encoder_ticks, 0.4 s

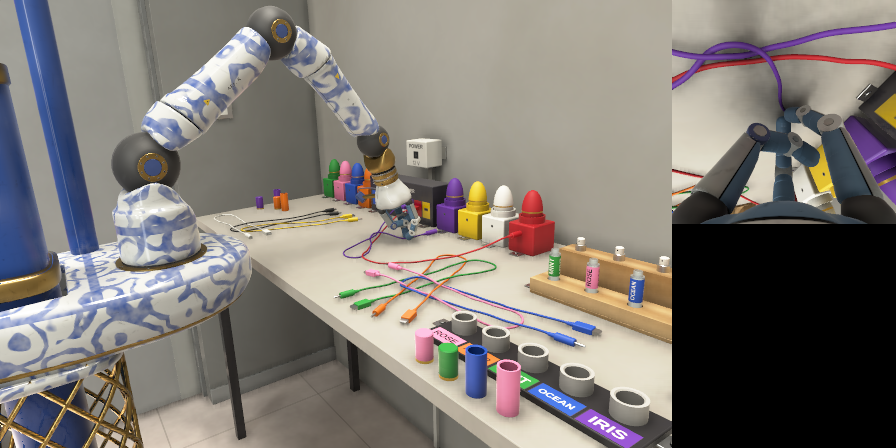R joints -1 44 2 96 -11 22 18, 632 15 13, 31 -3 -95, 95 -9 31, 13, tips 0 28 102, 7 5 145, -6 3 145. Torso joints 554. Base. Camera -71 -895 360, 47 84 -26, 86 -50 -7
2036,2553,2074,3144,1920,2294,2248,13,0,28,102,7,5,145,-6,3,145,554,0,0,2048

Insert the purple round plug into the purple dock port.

2040,2547,2076,3116,1923,2318,2245,9,0,28,102,4,2,144,-4,2,144,554,0,0,2048
